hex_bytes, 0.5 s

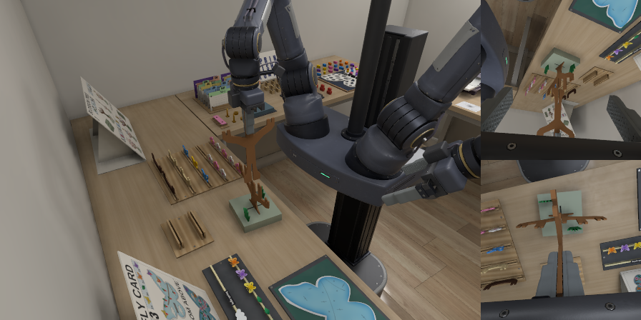R 6 412 724, 3 100 1, 39 0 -92, 4. L 310 417 486, -52 73 44, -64 0 -77, 110. Base. Camera 731, -2 58 81, 100 4 0

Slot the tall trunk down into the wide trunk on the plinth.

8287FEA1C7FF7EA800FED8017FB7FE800800800000800800800
